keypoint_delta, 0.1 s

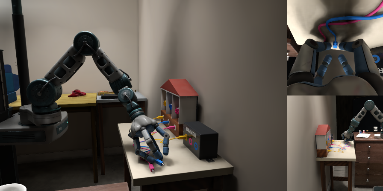R 51 338 701, 45 70 -55, 86 -50 7, 35, tips 0 -27 157, 27 0 157, 0 27 157, -27 0 157. Base. Camera 371, 0 17 99, 100 0 0

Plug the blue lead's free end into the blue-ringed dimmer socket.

R500504501507496501493504499t500504500i496500500m500496500r504500500
